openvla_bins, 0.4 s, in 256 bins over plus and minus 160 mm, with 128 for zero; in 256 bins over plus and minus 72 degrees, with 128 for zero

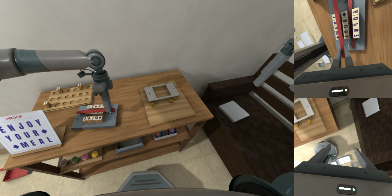R 450 -46 384, 0 65 76, 97 18 -15, 102. L -206 57 597, 3 84 54, -8 -53 84, 13. Base. Camera 588, 0 -65 -76

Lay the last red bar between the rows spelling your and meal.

128 128 128 128 128 128 203 120 133 131 128 129 129 15 128 128 128
